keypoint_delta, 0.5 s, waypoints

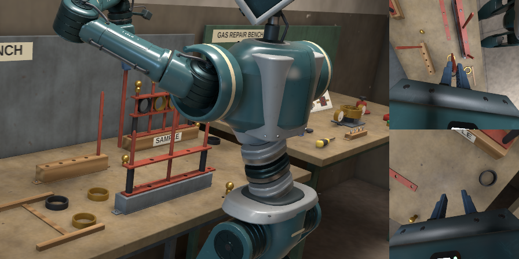R 178 548 2024, -26 97 -1, -4 0 100, 34. L -164 290 1519, 19 98 8, 37 0 -93, 11. Base. Camera 700, 3 29 96, 99 -12 0

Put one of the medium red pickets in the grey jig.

R500500500 L599503473498499505509499485 B500500500
